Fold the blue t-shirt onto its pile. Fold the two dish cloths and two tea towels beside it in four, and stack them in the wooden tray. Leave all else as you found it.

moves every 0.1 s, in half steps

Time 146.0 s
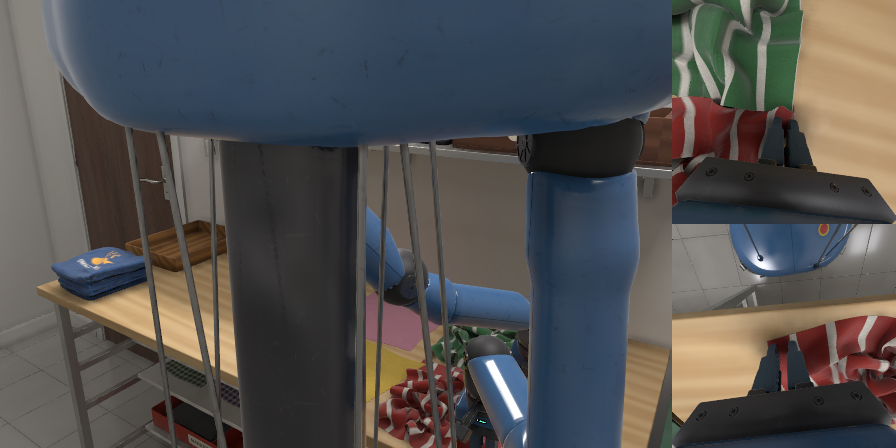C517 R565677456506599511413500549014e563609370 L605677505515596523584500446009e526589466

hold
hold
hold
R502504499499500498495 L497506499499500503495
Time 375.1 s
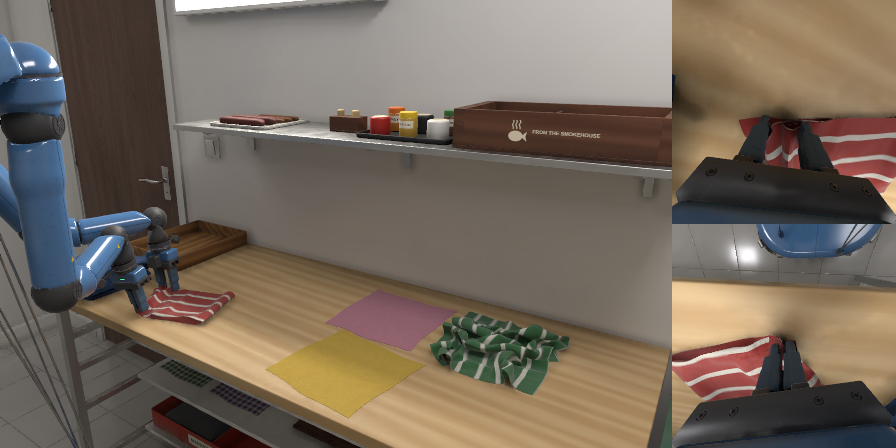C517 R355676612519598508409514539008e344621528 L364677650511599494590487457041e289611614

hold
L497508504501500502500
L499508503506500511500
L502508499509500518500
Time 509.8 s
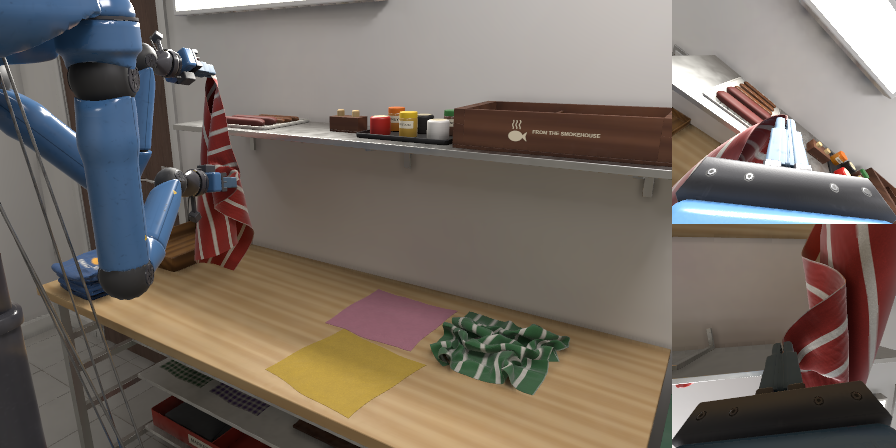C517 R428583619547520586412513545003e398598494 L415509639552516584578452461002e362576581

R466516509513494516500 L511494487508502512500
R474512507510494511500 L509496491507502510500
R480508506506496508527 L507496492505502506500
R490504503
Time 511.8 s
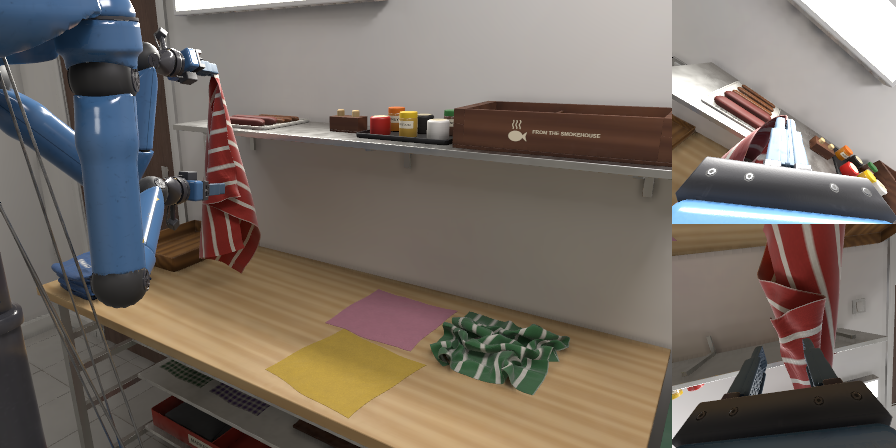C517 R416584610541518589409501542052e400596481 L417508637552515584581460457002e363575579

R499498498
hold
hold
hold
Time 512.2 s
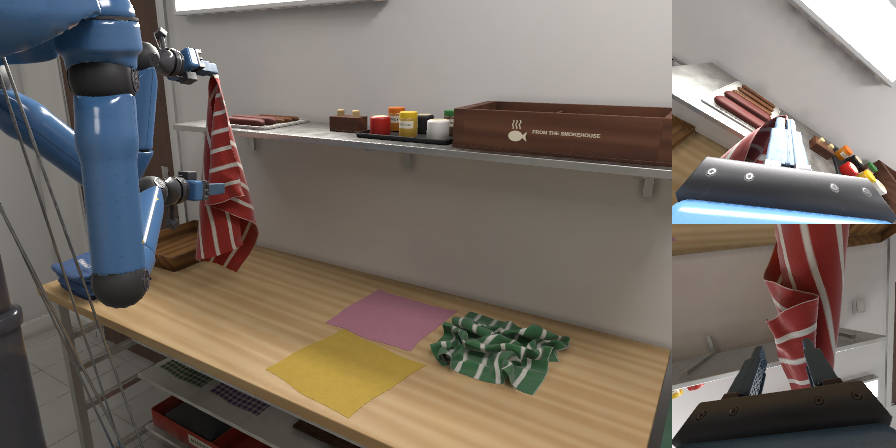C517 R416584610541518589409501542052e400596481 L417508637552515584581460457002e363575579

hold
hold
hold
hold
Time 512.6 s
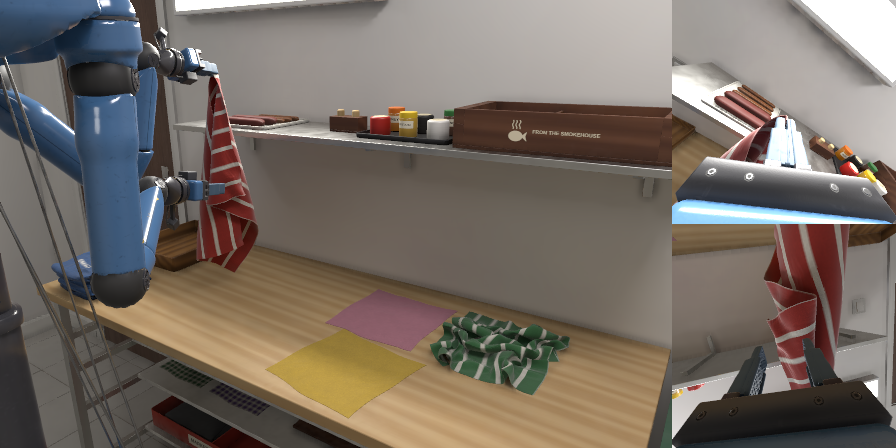C517 R416584610541518589409501542052e400596481 L417508637552515584581460457002e363575579

hold
hold
hold
hold
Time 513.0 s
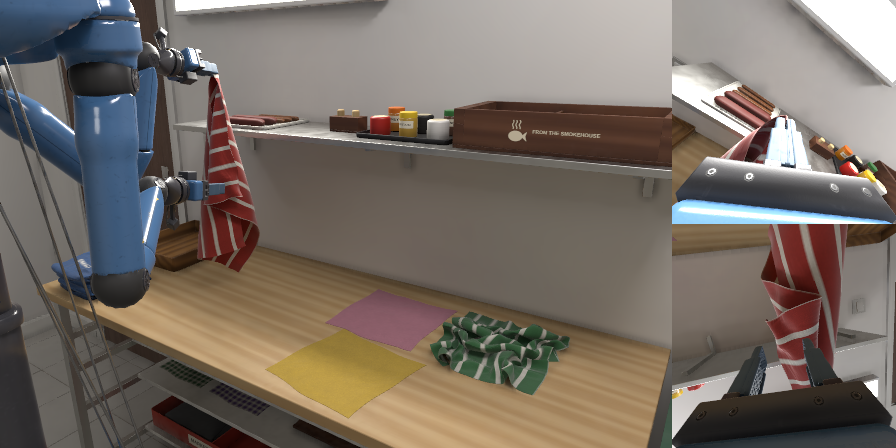C517 R416584610541518589409501542052e400596481 L417508637552515584581460457002e363575579

hold
hold
hold
hold
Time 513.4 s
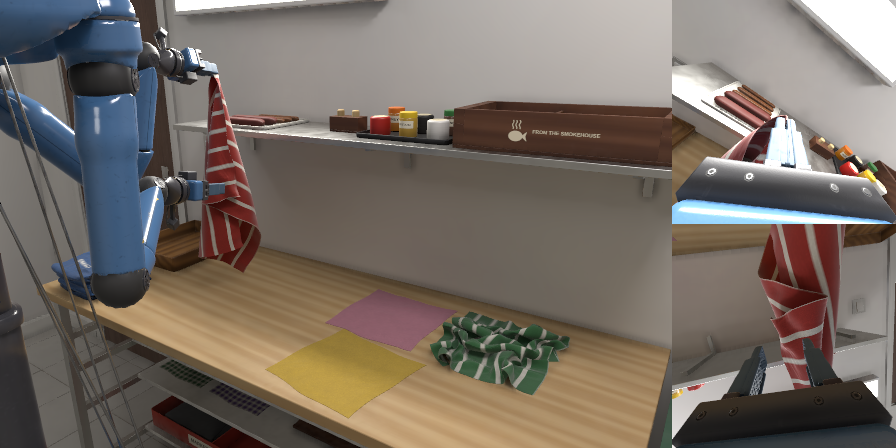C517 R416584610541518589409501542052e400596481 L417508637552515584581460457002e363575579

hold
hold
hold
hold
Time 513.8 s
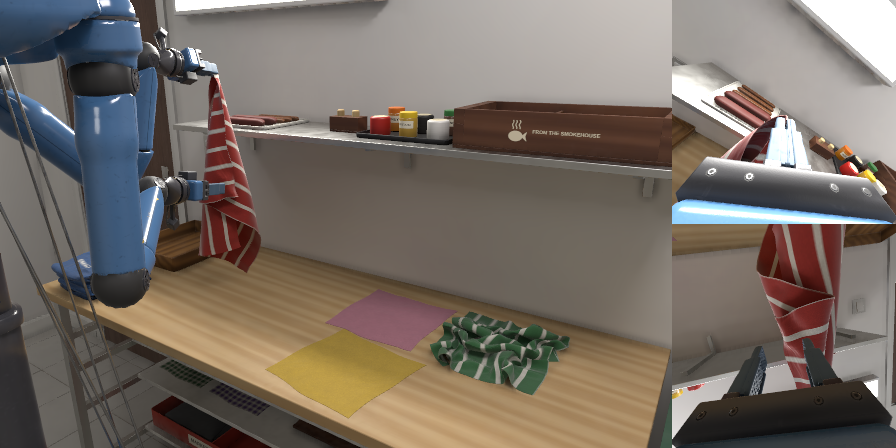C517 R416584610541518589409501542052e400596481 L417508637552515584581460457002e363575579

hold
hold
hold
hold
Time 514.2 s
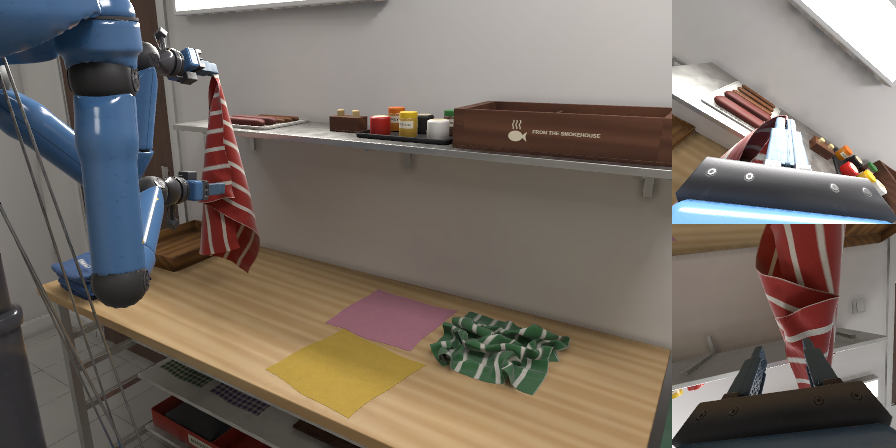C517 R416584610541518589409501542052e400596481 L417508637552515584581460457002e363575579

hold
hold
hold
hold
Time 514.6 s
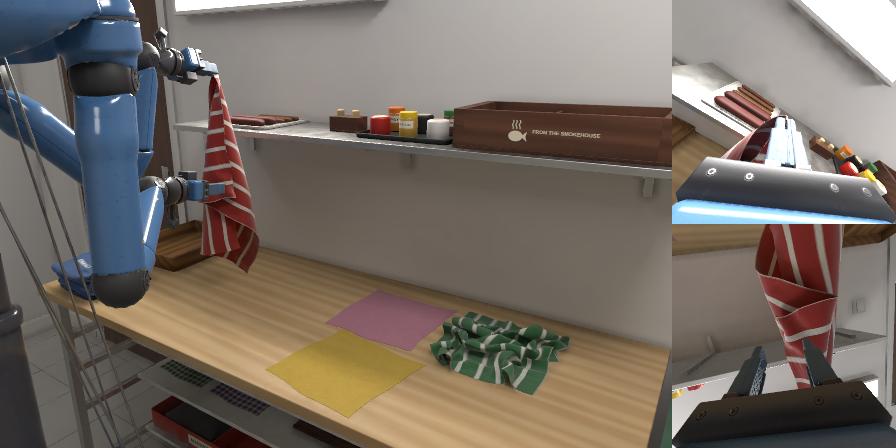C517 R416584610541518589409501542052e400596481 L417508637552515584581460457002e363575579

hold
hold
hold
hold
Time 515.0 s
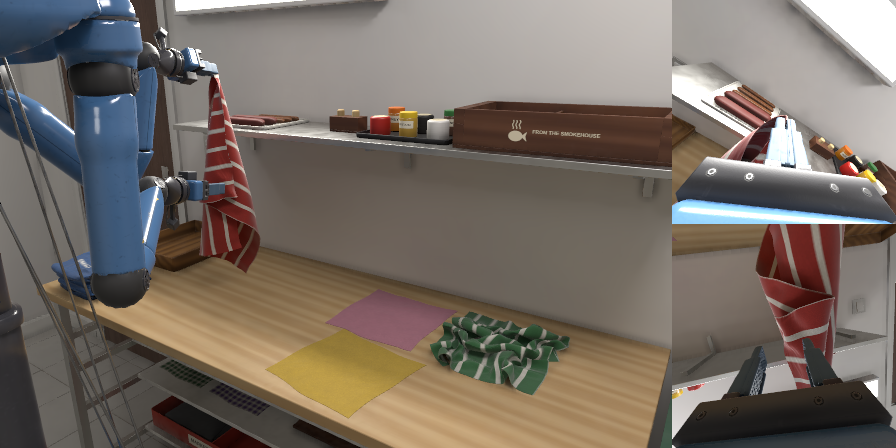C517 R416584610541518589409501542052e400596481 L417508637552515584581460457002e363575579

hold
hold
hold
hold
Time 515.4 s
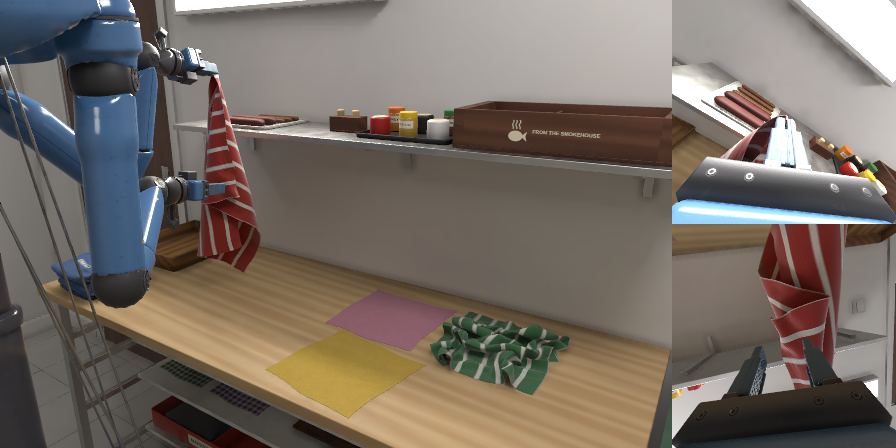C517 R416584610541518589409501542052e400596481 L417508637552515584581460457002e363575579

hold
hold
hold
hold
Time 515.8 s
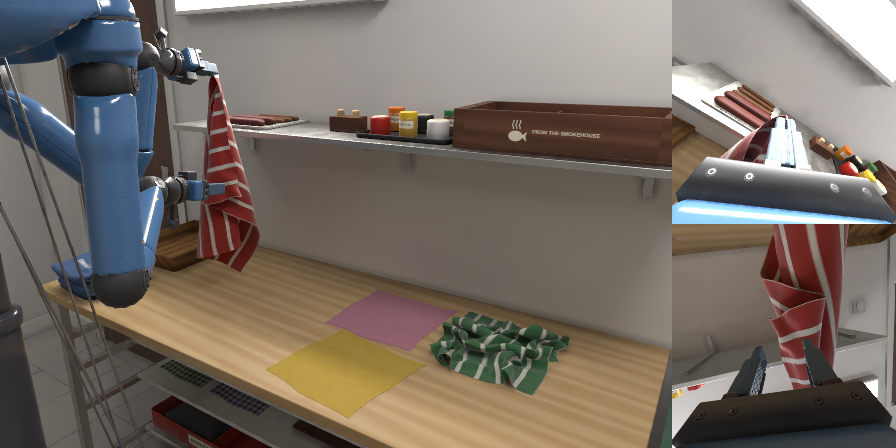C517 R416584610541518589409501542052e400596481 L417508637552515584581460457002e363575579

hold
hold
hold
hold
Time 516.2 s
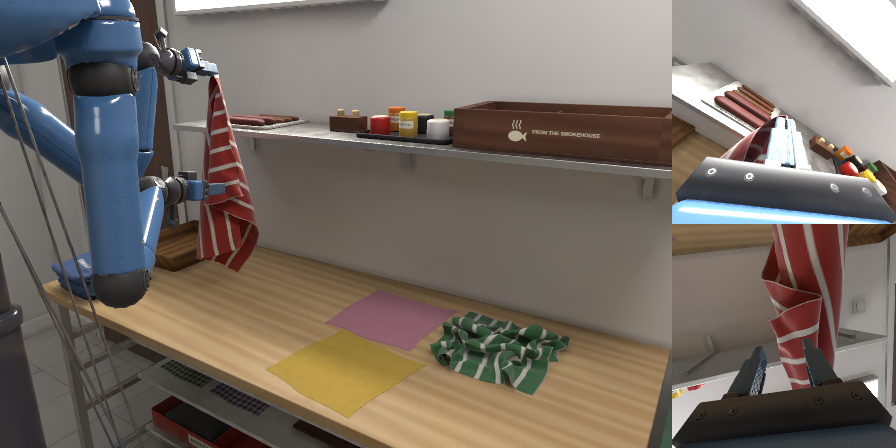C517 R416584610541518589409501542052e400596481 L417508637552515584581460457002e363575579

hold
hold
hold
hold
hold
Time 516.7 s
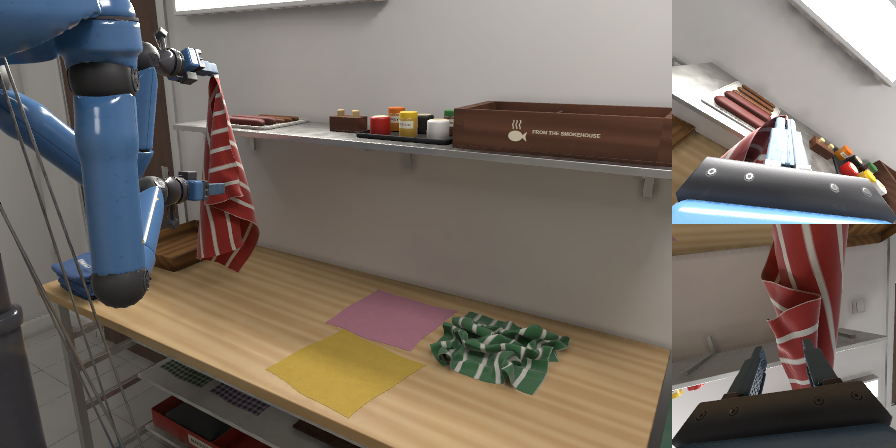C517 R416584610541518589409501542052e400596481 L417508637552515584581460457002e363575579

hold
hold
hold
hold
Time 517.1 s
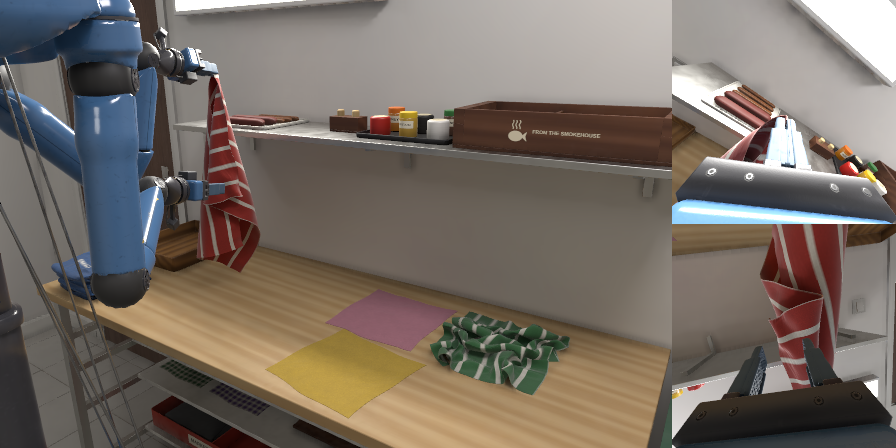C517 R416584610541518589409501542052e400596481 L417508637552515584581460457002e363575579

hold
hold
hold
hold
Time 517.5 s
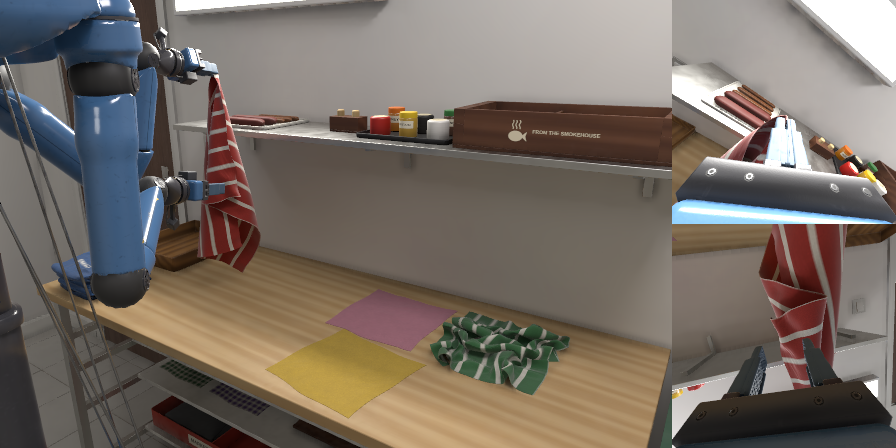C517 R416584610541518589409501542052e400596481 L417508637552515584581460457002e363575579

hold
hold
hold
hold
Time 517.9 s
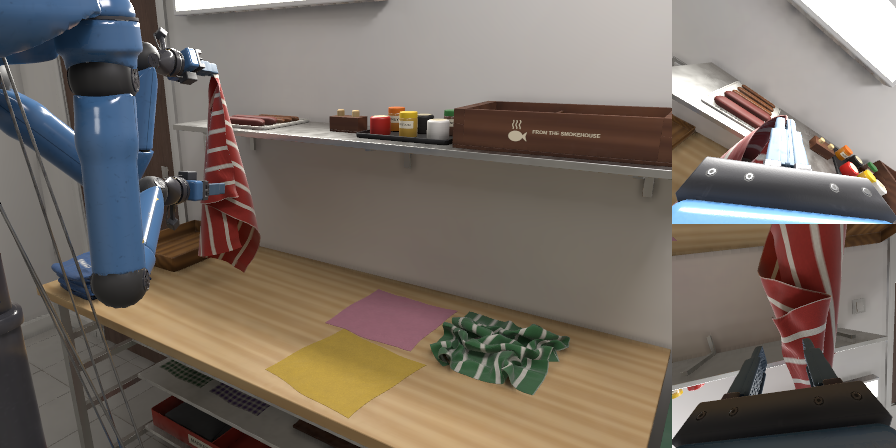C517 R416584610541518589409501542052e400596481 L417508637552515584581460457002e363575579

hold
hold
hold
hold
R500500500498500501500 L500498500500502500500
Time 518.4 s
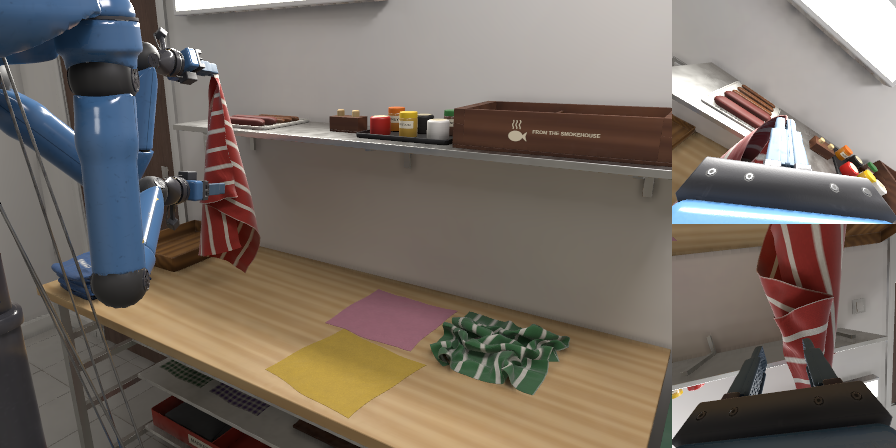C517 R416584610541518589409501542052e400596481 L417508637552515584581460457002e363575579

R502500499496500502500 L499498498499504498500
R505500497495498503500 L497500499499506498500
R506500495493498504500 L497500499501508497500
R506500495489498506500 L497498499501512497500
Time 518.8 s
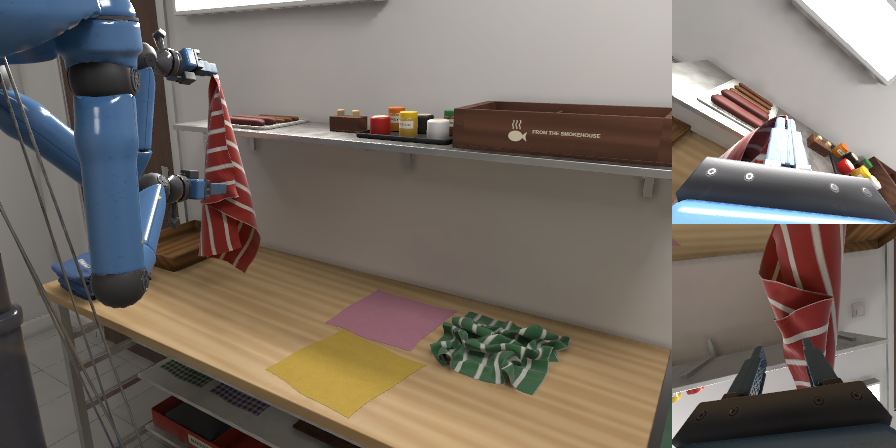C517 R417584609540521589409501541052e400596481 L417508637555515582579459454002e362576580

R506500495488498506500 L497498499499514498500
R508500494488496506500 L498500501499514498500
R509500495489496506500 L497500499501514497500
R509500495489496506500 L497500499502512499500
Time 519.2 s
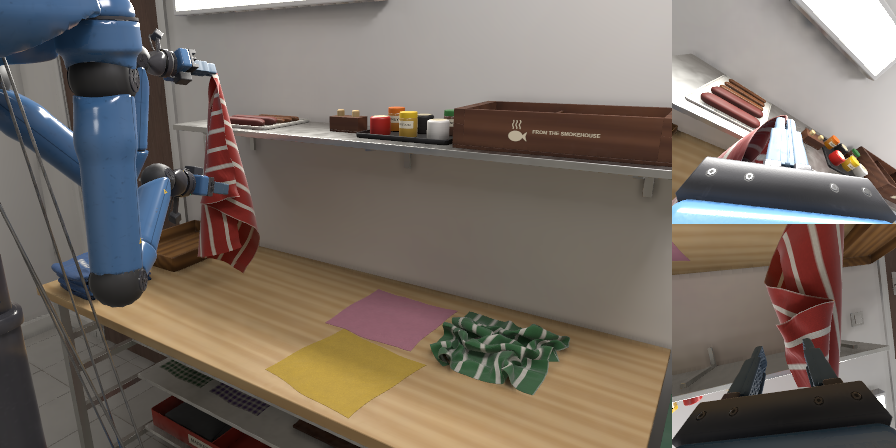C517 R419584608536532587408500539052e398597483 L416508637564514575572457446002e359577583

R508502494488494504500 L497498499500512500500
R508500494488492504500 L497498499499514498500
R506500495488490504500 L499500498499514498500
R507500496491490505500 L497500499500512500500
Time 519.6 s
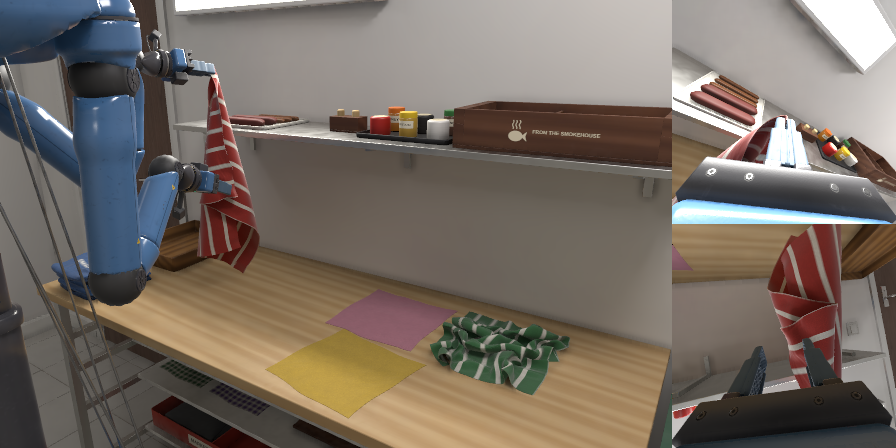C517 R420584607530541586406500533052e397597485 L416508637572514568566457439002e357577587

R507500496491490505500 L496498500502512499500
R506502495490490503500 L497498499502514499500
R506502495492488502500 L497500499500512500500
R507500496492488502500 L497500499500512500500
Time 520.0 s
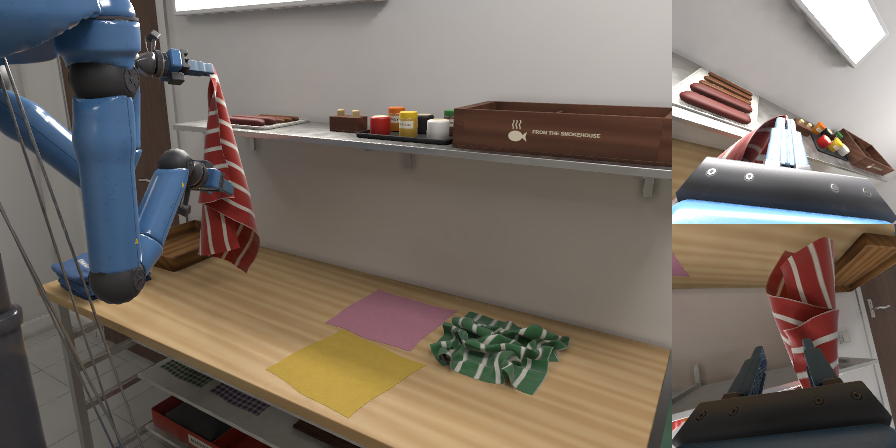C517 R422585606523547586403499526052e396597488 L415508637577513562561457434002e354578590

R507500496492486502503 L498498496500512500500
R504502495494486501500 L497498499500512500500
R504502495496486500500 L497500499500514500500
R505500497496484500500 L497500499500514500500
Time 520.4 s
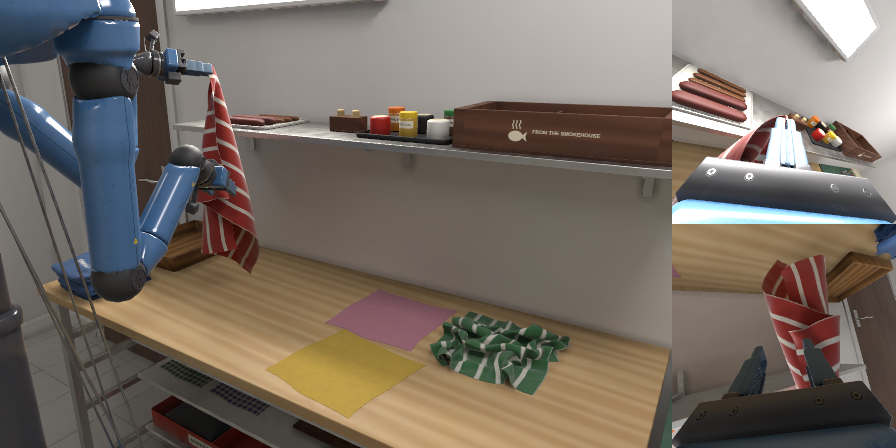C517 R423585605512552585401500514052e395598491 L415508637583514554554457428002e351578593

R505500497496482502503 L497498499500512500500
R505502497496482502503 L497498499500512500500
R505502497497482499500 L499500498500512500500
R505500497499480498500 L499500498500512500500
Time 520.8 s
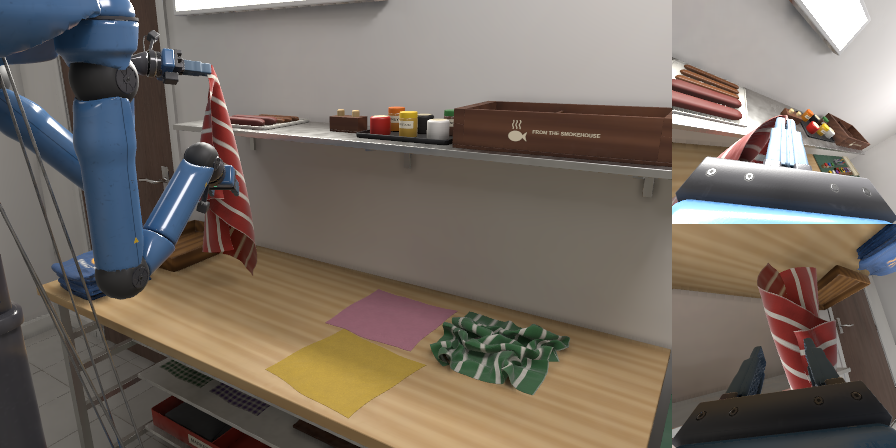C517 R424585605501554584400499502055e396598495 L414508636587514547548457423002e349578597

R505502497500480500500 L497498499500514500500
R506502499501480502500 L497498499500514500500
R505502502501478502500 L497500499500512500500
R505502502502476499500 L497500499500512500500
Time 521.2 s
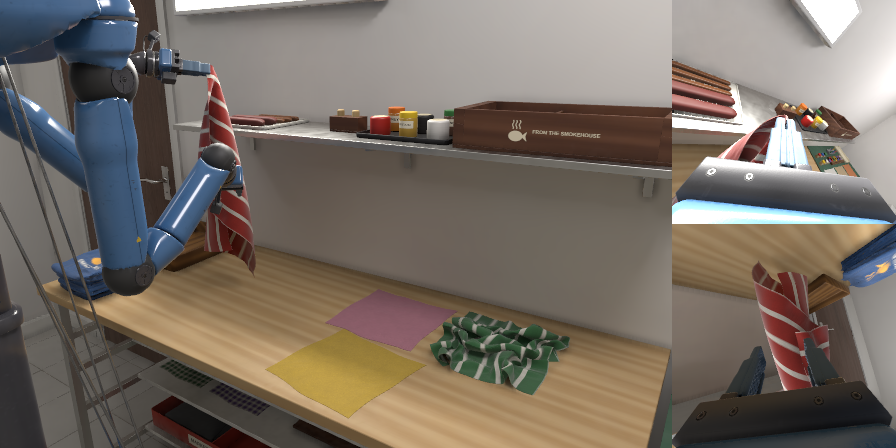C517 R426586604485553583401499484055e398598499 L414508636592514537539457419002e346577600

R508502503503476501500 L497500499498514501500
R508502503504476503500 L497498499498514501500
R508502503505476502500 L497498499498514501500
R506502503507474501500 L497500499497514499500
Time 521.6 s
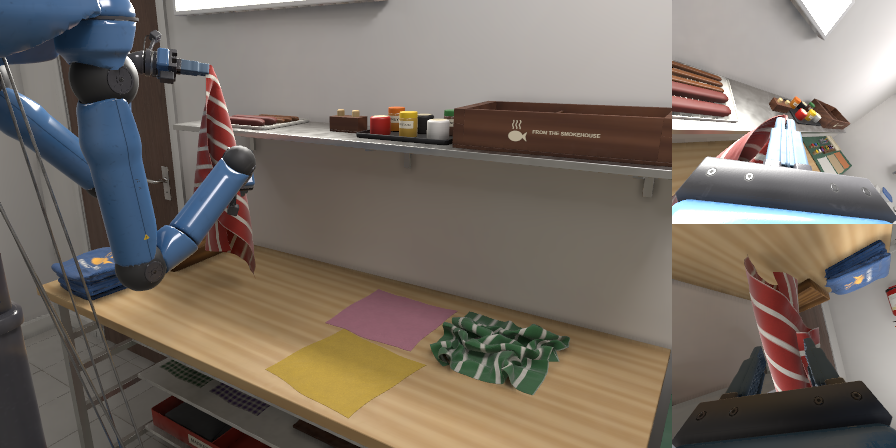C517 R427586605471551581405499467055e402598505 L413508636595515528532456416002e344576604

R506502503508474503500 L497500499497514499500
R507502505509474504500 L497498499498514501500
R507502505510474506500 L497498499498514501500
R510502506511472508500 L497500499497514499500
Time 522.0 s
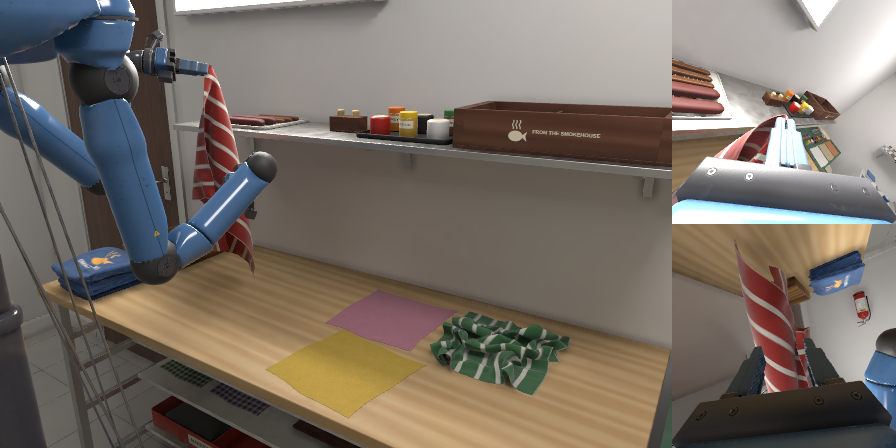C517 R429587606452543576415499447055e408597510 L413508636597516516522454414002e342575607

R510502506514472509500 L499500498496514500500
R507502505514472511500 L498500501496514500500
R507502505514472513500 L497498499495516498500
R508502507515472515500 L497498499495516498500
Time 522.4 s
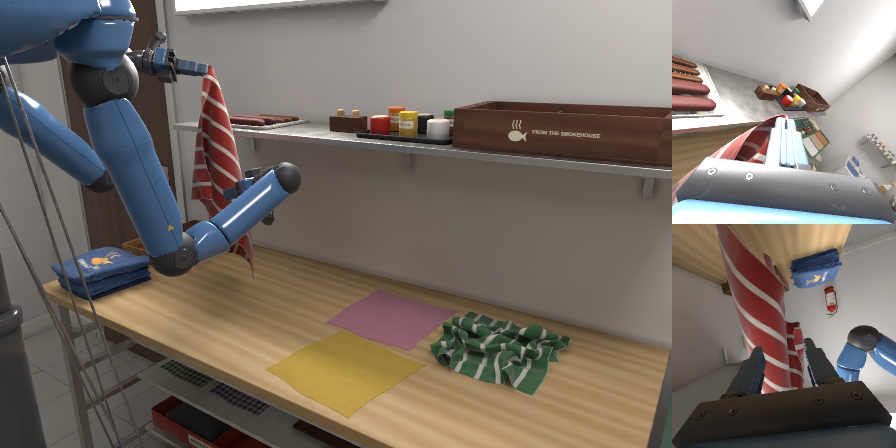C517 R431588607432531567429499429055e416595516 L412508636599516505512451414002e340574610

R506502508516474519500 L497498499496514500500
R505502506514478518500 L497500499496512500500
R505502504513484516500 L497500499495512498500
R505500504509488513500 L498498496495510498500
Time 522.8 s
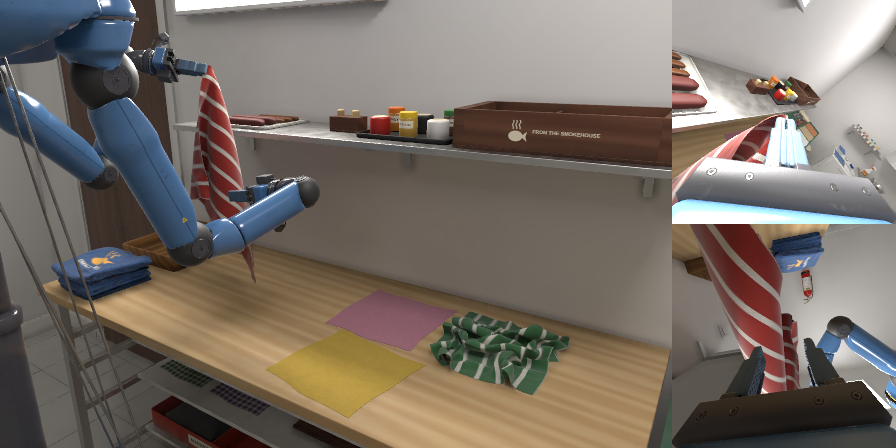C517 R433588609419513557443500418055e422592522 L412508636599516494503448415002e338572612

R504500503506492508500 L498498496497506499500
R500500500505496504500
hold
hold
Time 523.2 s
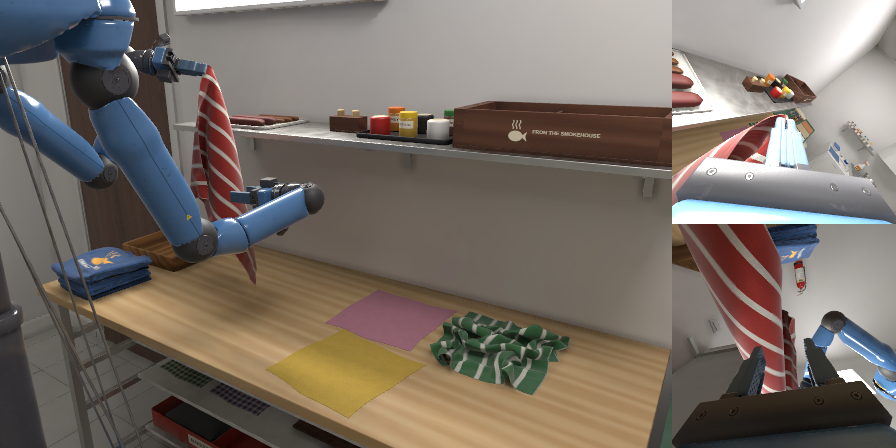C517 R433588609416507554446500416055e424591524 L412508636598515492501447415002e338572613

hold
hold
hold
hold
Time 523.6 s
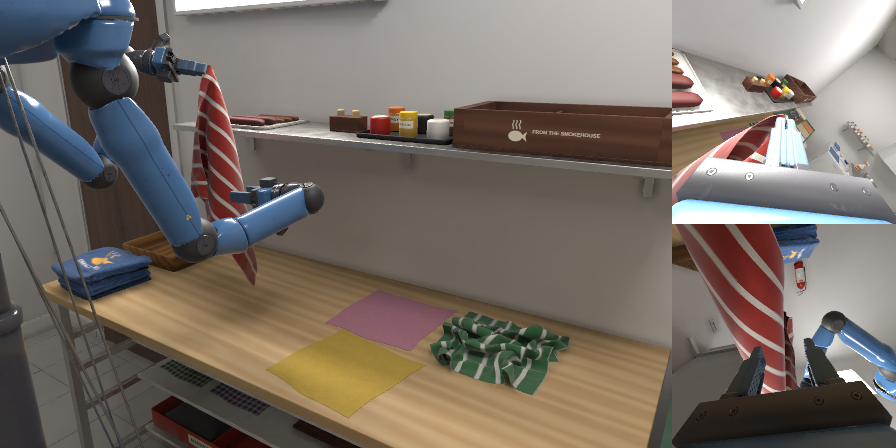C517 R433588609416508554446500416055e424591524 L412508636598515492501447415002e338572613

hold
hold
R500498500
hold
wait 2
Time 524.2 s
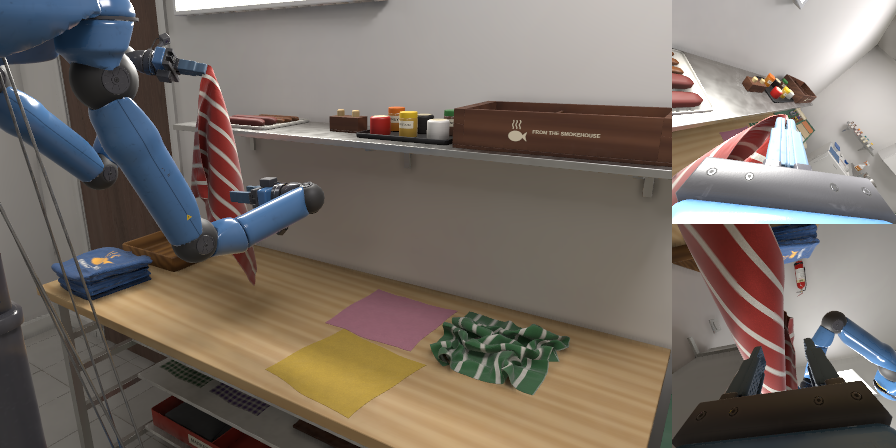C517 R433588610416508554446500416055e424591524 L412508636598515492501447415002e338572613

hold
hold
hold
hold
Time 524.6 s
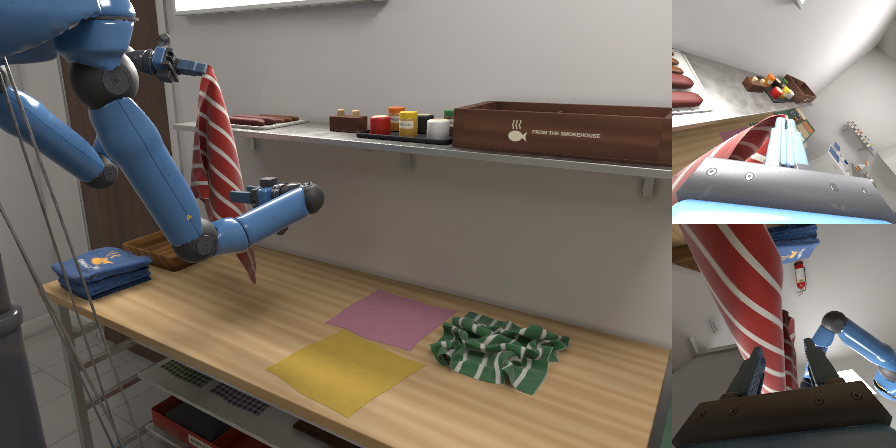C517 R433588610416508554446500416055e424591524 L412508636598515492501447415002e338572613

hold
hold
hold
hold
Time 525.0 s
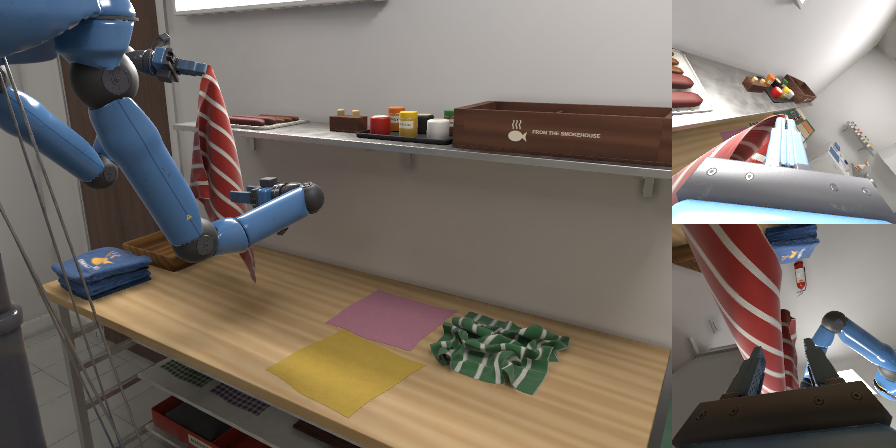C517 R433588610416508554446500416055e424591524 L412508636598515492501447415002e338572613

hold
hold
hold
hold
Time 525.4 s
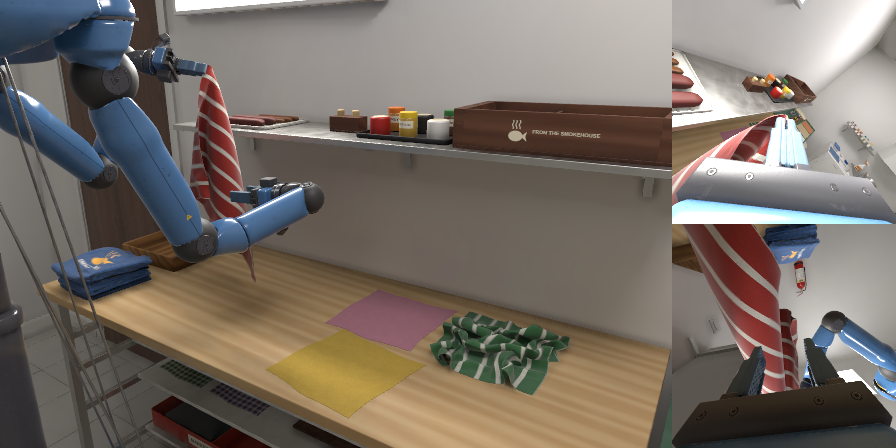C517 R433588610416508554446500416055e424591524 L412508636598515492501447415002e338572613

hold
hold
hold
R493500499497500499500
R484500499497502499496
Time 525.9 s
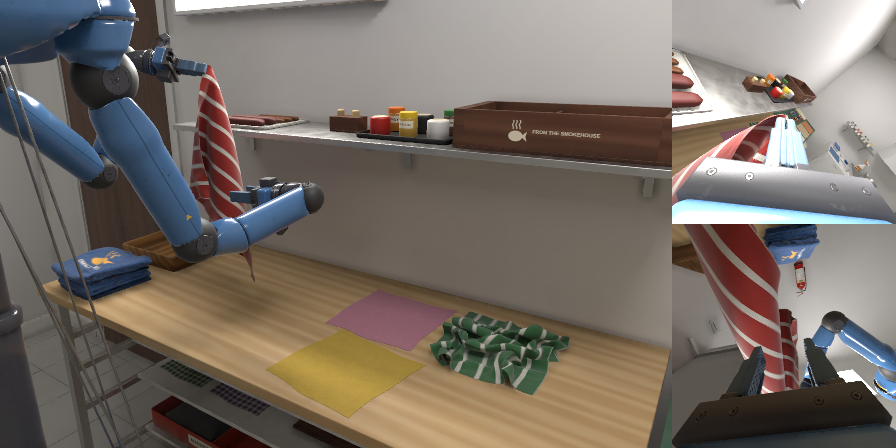C517 R433588610416508554446499416055e424591524 L412508636598515492501447415002e338572613

R475500499496504500500
R466502500495504498491
R458502502495504498500
R455502505492506497495
